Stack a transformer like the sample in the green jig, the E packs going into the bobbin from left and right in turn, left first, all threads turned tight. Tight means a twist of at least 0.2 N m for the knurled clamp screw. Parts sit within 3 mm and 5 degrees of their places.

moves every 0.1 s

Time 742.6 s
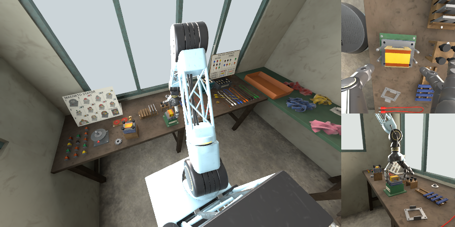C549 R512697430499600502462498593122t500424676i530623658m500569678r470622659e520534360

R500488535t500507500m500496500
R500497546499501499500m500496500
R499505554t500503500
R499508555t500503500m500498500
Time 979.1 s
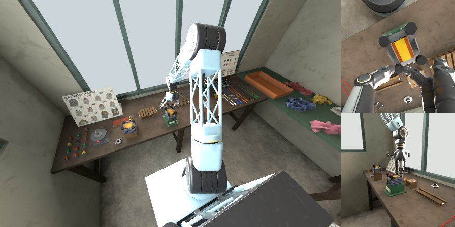C549 R509692438500600500401500512018t500480675i530602674m500521678r470596676e536536365

R500498500500512500500
R500499501500512500500
R500499501500512500500
R500498500500508500500
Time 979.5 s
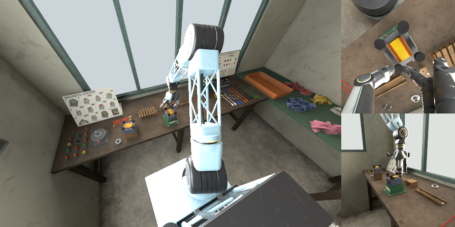C549 R509692438500600500404500528018t500479675i530602674m500520678r470596676e534536364

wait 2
Rt500512496i500503498m500481493r500499500
Rt500499500i500501500m500499500r500499500
Rm500501500r500501500
Rr500501500
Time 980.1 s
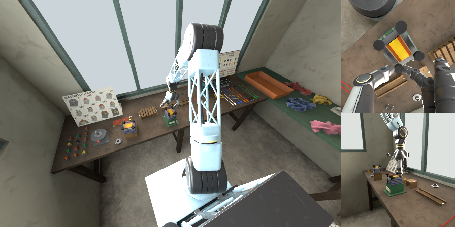C549 R509691438500600500405500530022t500477676i530602674m500522679r470595676e533536364

Rt500500499m500500499
R500500500t500499499m500500499r500501499
Rt500497499i500504498m500502499r500505497
R500500500500497500500t500496500
R500500500500482500500t500497500m500502500r500504498
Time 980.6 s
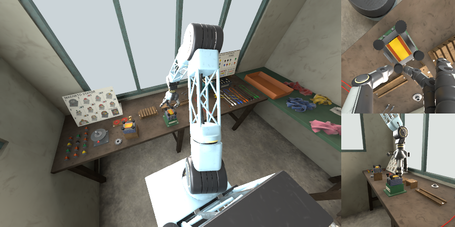C549 R509691438500600500404500529026t500475675i530605672m500524678r470599674e534536364

R500500500500466500500i500508495m500500501r500510494
R501500500500458500500i500507495r500514492
R500500500500456500500i500514490r500515490
R500500499500455500500i500509493r500513491
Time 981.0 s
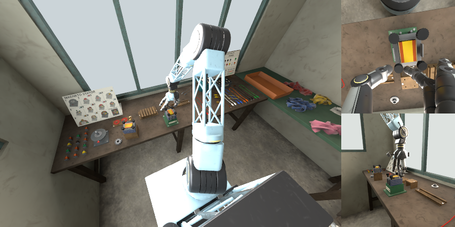C549 R509691438500600500404500473028t500473675i530609669m500525679r470612666e541537366

R500501500500459500500t500501500i500515487m500497499r500512490
R500500500500474500500t500504500m500494499r500509493
Ri500508493
Rm500499500
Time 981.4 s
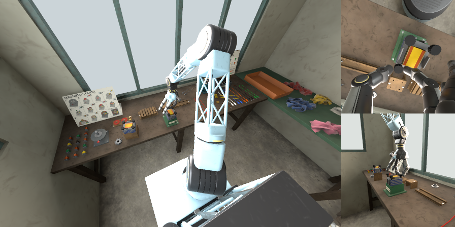C549 R509691438500600500422500438023t500476675i530623658m500522678r470624657e547539367

Rt500504501m500501500
Rt500507498i500498502m500487495r500497503
R500500500t500515494i500494505m500473488r500493506
Rt500521490i500493506m500462482r500493506
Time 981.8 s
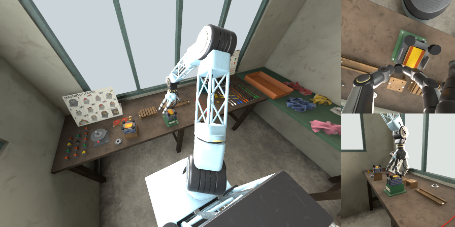C549 R509691438500600500421500438020t500478676i530623658m500521678r470622659e547539367

Ri500492506m500464483r500492506
Rt500521491i500492506m500464483r500492506
R500499500500504500500i500492506r500492506
R500499500500509500500i500492505r500492505
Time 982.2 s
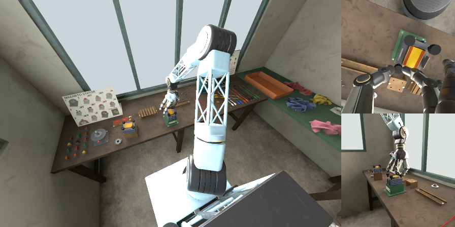C549 R509691438500600500420500440018t500479675i530613666m500520678r470613666e546539367

R500500500500511500500i500492505r500492505
R500500500500511500500i500492505r500492505
R501499500500511500500i500492505r500492505
R500500500500511500500i500492505r500492505
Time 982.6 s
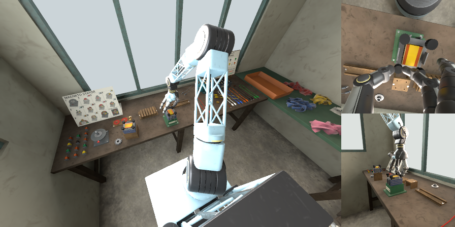C549 R509691438500600500412500453018t500479675i530604672m500520678r470604672e544538366

R500500500500508500500i500492504r500494503
hold
hold
Ri500497501r500498501
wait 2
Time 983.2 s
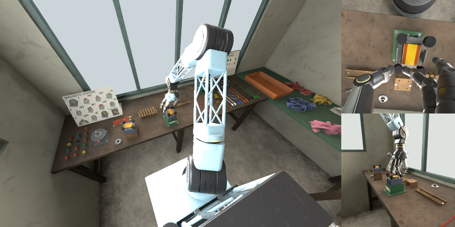C549 R509691438500600500409500459017t500479675i530594676m500519678r470596676e543538366

R501501501
hold
hold
R501501500500505500500
R501501500500510500500
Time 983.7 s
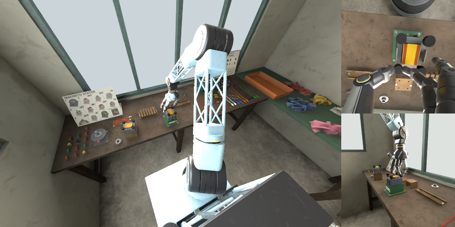C549 R509691438500600500407500462017t500479675i530594676m500520678r470596676e543538366

R501501500500512500500
R501501501500512500500
R501501501500513500500
R501501501500512500500
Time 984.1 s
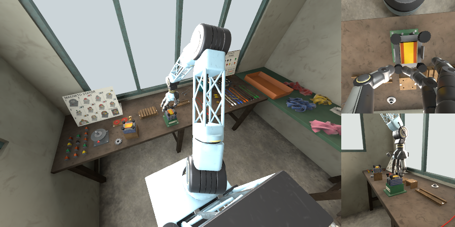C549 R509691438500600500403500475018t500479675i530594676m500520678r470596676e541537366

R500501501500508500500
hold
hold
R500500500500500500500
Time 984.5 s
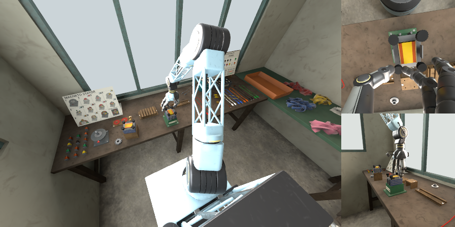C549 R509691437500600500402500481017t500479675i530594676m500520678r470596676e540537366

hold
hold
hold
R500500500500500500500
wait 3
Rt500519492m500467484r500499500
R500500502500501501500t500509497m500484494
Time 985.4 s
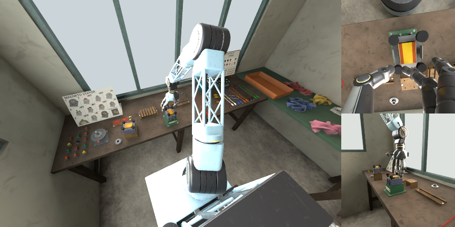C549 R509691437501600500402501481017t500479675i530594676m500519678r470596676e540537365

R501501503501502501500t500499500m500499500r500501500
Rm500501500r500501500
Rt500499500
Rt500499500m500499499
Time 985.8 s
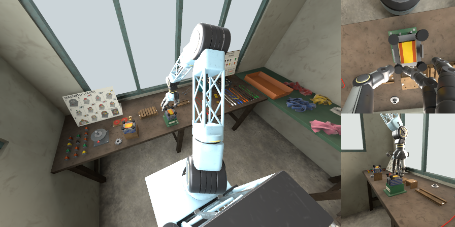C549 R509691438500600500402500482021t500478675i530594676m500522678r470596676e540537365

Rt500498500m500500499
Rt500496500m500501499
R500499501t500496500m500501499
R500493500t500498500
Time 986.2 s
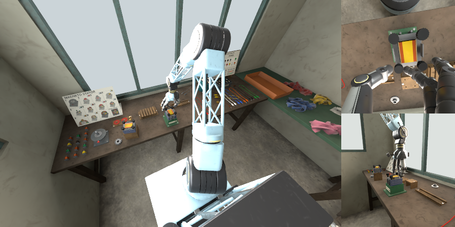C549 R509691438500600500402500482027t500474675i530594676m500524678r470596676e540537365

R499486498t500500501i500530481m500501500r500529481
R495482491500498500500t500502500i500529482m500496499r500527482
R489483483500495500500t500506498i500519488m500490497r500518488
R481489470499492500500t500500501i500509492m500500501r500509492
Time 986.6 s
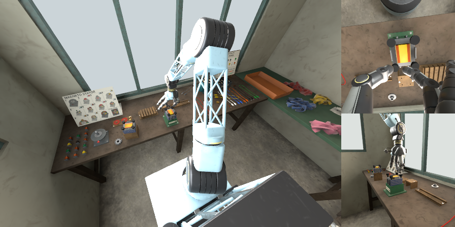C549 R506684433500600501403500478019t500477675i530620661m500519676r470620661e540532360

R476496461499489500500t500501500i500504497m500500501r500504497
R477505462500489500500t500497501i500505496m500505502r500505496
R481510469500492500500
R489514482499496500500
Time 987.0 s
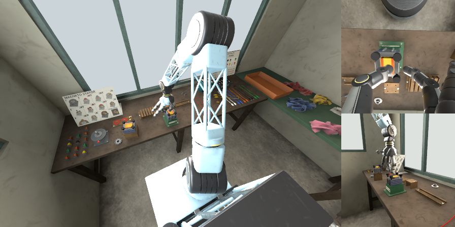C549 R498686420500600501406500465024t500475675i530625657m500522678r470625657e536528355

R496515491499498500500
R505510486
R509504476
R506500471
